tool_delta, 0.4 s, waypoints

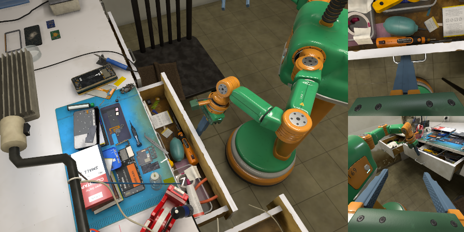R 232 547 876, -12 30 -95, -94 27 20, 80. L 80 759 433, -32 94 -14, -38 0 92, 0. Camera 836, -1 83 55, 100 1 0

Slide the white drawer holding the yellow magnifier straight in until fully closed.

R500501501500500500500 L587502534499527499500
